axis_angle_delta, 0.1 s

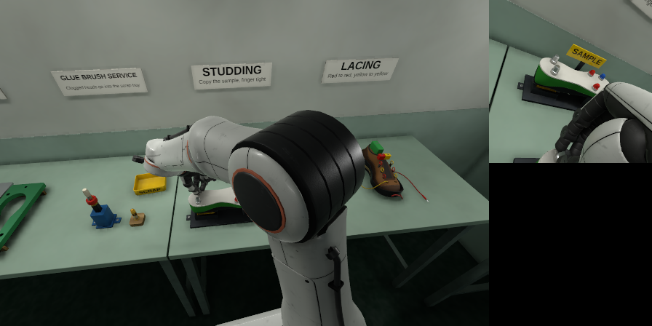R 598 181 149, 0 1 -100, 83 -56 0, 2, tips 21 53 176, 34 76 178, 8 77 178, -14 62 80, -31 59 72. Base. Camera 22 138 761, 73 -17 -67, -22 -97 0

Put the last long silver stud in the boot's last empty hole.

position: 0.2 0.0 -0.1; rotation: -0.02 0.01 -1.00 24.3; gripper: 0.0; thumb: 0.2 1.2 -0.3; index: -0.2 -0.7 -0.3; middle: 0.0 -0.5 -0.2; ring: 0.0 0.0 0.0; little: 0.1 0.0 0.0
base: 0.0 0.0 0.0
